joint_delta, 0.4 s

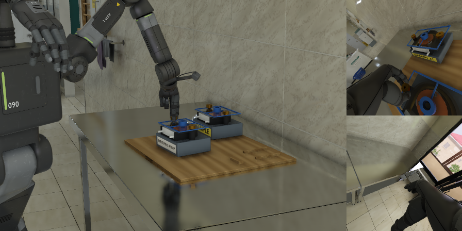R joints 113 42 -66 97 -99 105 -129, 462 -198 451, 0 0 -100, 100 0 0, 96, tips 15 -12 123, 21 106 124, 4 106 125, -13 107 122, -28 104 102. L joints -12 140 -53 121 88 -45 148, 130 615 122, 0 0 -100, 61 -79 0, 18, tips 15 -30 124, 24 -63 125, 6 -64 125, -10 -43 56, -22 -42 51. Torso joints 359. Camera 1436 -937 616, -63 74 -23, 77 64 -2

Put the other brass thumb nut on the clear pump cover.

R500501500501500500500500 L692475364576159536417485t501493498i499506498m500504498r500501500l500500500
